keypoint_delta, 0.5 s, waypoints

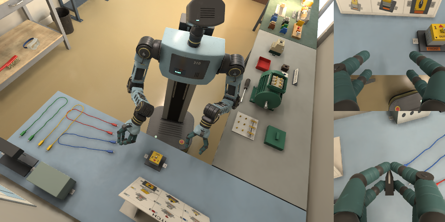R -135 973 397, -50 70 -50, -71 0 71, 0, tips 19 -5 131, 19 8 131, -19 13 131, -19 -13 131. L 248 978 380, -29 74 -61, -90 0 44, 64, tips 19 40 131, 19 -40 131, -19 -40 131, -19 39 131. Base. Camera 1119, 9 85 52, 99 -10 0

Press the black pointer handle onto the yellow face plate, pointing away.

R623501464550500471535500465t500502498i500496499m500495499r500505499 L500500500497500502505500498t500500500i500499500m500500500 B500500500
